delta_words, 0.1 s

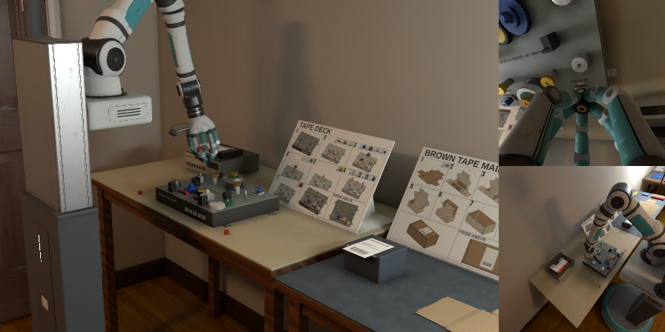R -146 550 2143, 25 97 -6, 50 -7 87, 16, tips 0 -16 146, 17 -5 146, 10 13 146, -9 13 146, -15 -4 147. Base. Camera 1484, 0 26 96, 100 0 0

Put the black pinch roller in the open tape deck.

R right 12 near 43 tipnear 1 cw 16 close 14t500509495i488502494m493491494r507491494l513502494 B500500500
